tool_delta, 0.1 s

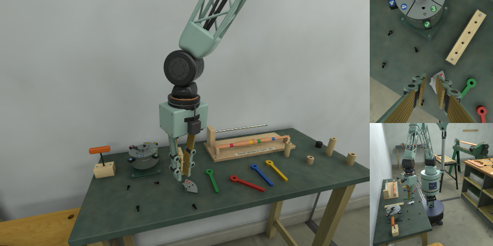R -26 388 485, -7 100 3, 81 4 59, 25. Base. Camera 1325, -2 40 92, 100 4 0

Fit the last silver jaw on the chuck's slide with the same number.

R491503506495493513499 B500500500
